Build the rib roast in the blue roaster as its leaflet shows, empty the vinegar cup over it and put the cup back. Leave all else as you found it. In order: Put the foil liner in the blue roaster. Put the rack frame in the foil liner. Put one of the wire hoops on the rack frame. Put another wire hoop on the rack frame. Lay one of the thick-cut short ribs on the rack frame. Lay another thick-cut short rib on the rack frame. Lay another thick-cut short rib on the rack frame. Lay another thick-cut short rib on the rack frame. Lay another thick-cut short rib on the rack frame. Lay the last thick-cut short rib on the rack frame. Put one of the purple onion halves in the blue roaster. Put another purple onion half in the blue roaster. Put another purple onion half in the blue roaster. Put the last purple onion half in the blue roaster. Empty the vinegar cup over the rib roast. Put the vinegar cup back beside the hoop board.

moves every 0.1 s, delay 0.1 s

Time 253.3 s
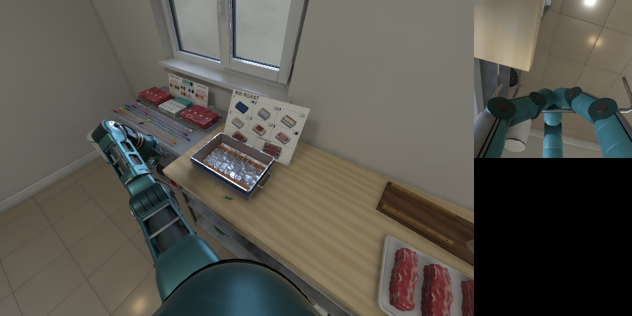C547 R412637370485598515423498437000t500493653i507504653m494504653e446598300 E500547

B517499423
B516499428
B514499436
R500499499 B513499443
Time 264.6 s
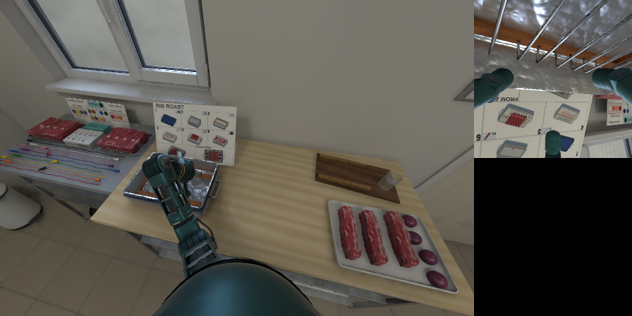C547 R445645370473566570412454510088t500447652i545526653m455526652e474635285 E500547

R554502494512534521500
R553501493512534520500
R554502492511534519500
R555505491511534519500t500488501
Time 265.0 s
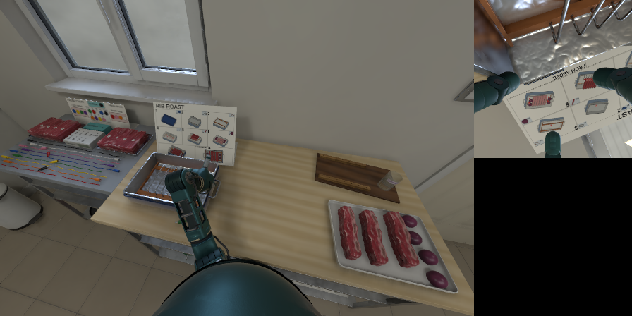C547 R468644369496545589444425536083t500457651i546527652m454527652e485643276 E500547

R553502491512534519500t500497500
R551501489511533519500
R551500487510534518500
R551499486510534518500
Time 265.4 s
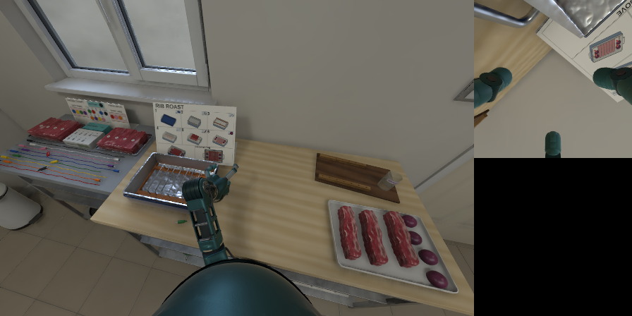C547 R492645364530535589488409540090t500446652i546527652m454527652e491646269 E500547

R551500485510534518500
R551500485510534517500
R551500483510535517500
R550499482511535518500
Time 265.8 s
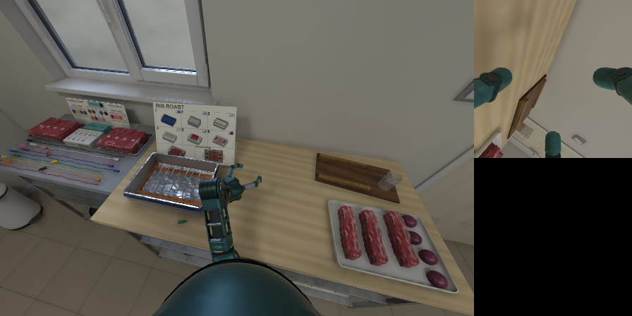C547 R515645357562535570529407521090t500446652i546527652m454527652e495647268 E500547

R549499481512535517500
R550499480512535517500
R550499479512536517500
R550499479512537518500
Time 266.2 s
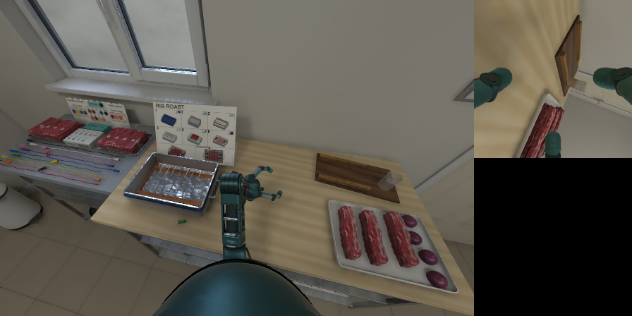C547 R537645348580545539554418483090t500446652i546527652m454527652e501646271 E500547

R549499478512537518500
R549498477512538518500
R549498476513539518500
R549499476513539519500
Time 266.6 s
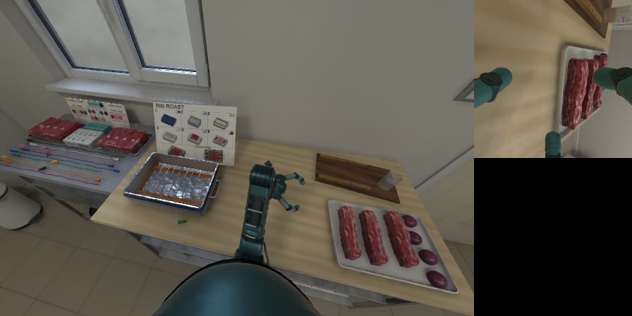C547 R555645339579560508554436445090t500446652i546527652m454527652e510643278 E500547

R548499476514538519500
R547498475514538518500
R547498475514538518500
R546499476515538518500
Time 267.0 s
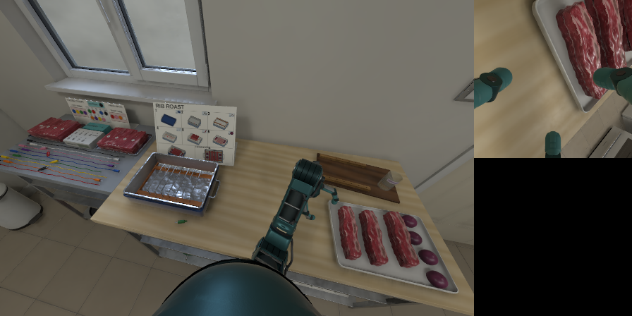C547 R578645326551584480520466408090t500446652i546527652m454527652e526637282 E500547

R545499477515538518500
R544499477516538518500
R543499477516538517500
R541500478516536516500
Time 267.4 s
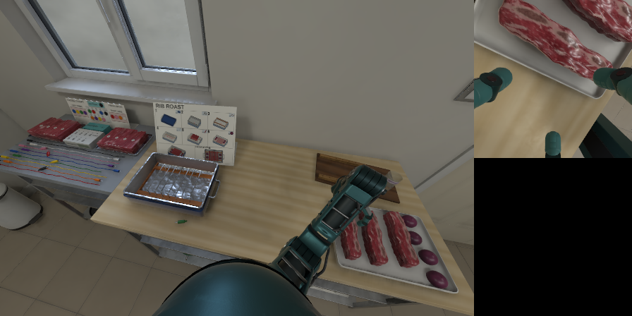C547 R597645316513597482471486405090t500446652i546527652m454527652e545629279 E500547

R533501482513529513500
R524503486510522509500
R512502493506512505500
R504501498
